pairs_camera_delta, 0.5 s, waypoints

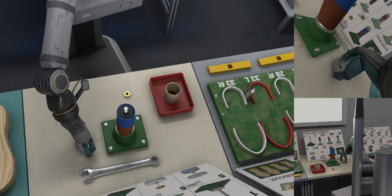R -174 125 842, -9 47 88, 54 76 -36, 43, tips 13 10 104, 18 65 105, 3 66 105. Camera 824, 9 -47 -88

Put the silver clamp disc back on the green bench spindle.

position x=+8 y=-18 z=-29 rotation rx=+0.1 ry=+0.0 rz=+0.3 grip=-15 thumb thumb_x=+0 thumb_y=+14 thumb_z=-2 index index_x=+0 index_y=-10 index_z=-2 middle middle_x=+0 middle_y=-5 middle_z=-1
